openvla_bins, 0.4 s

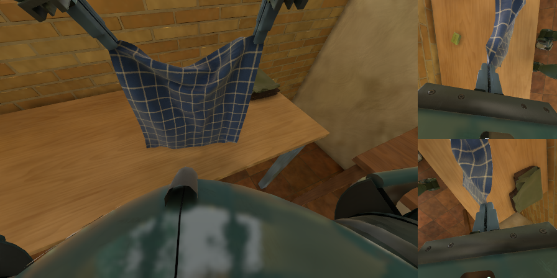R 105 -216 289, -4 32 95, -14 -94 31, 2. L -190 -188 263, 21 27 94, 14 94 -31, 2. Base. Head -8 52. Camera 493, 0 -61 -79

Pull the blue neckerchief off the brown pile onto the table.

128 128 128 128 128 128 0 128 128 128 128 128 128 13 127 145 132 128 128
